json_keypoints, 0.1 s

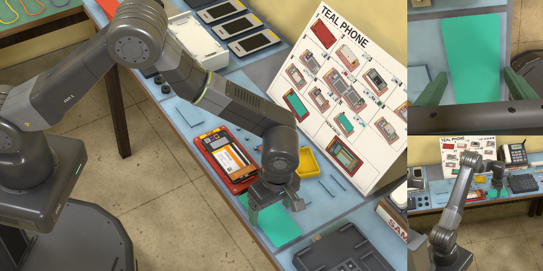R 684 14 23, 0 0 -100, -71 -70 0, 86. Base. Camera 696 -681 1087, -16 63 -76, 97 24 0
{"arm": {"points": [684.1, 14.1, 143.4, 721.9, 51.0, 23.4, 646.9, -23.3, 23.3]}, "base": [0.0, 0.0, 0.000]}

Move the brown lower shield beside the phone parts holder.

{"arm": {"points": [670.7, 28.6, 162.1, 710.1, 56.7, 42.5, 642.9, -9.9, 42.2]}, "base": [0.0, -0.1, 0.000]}
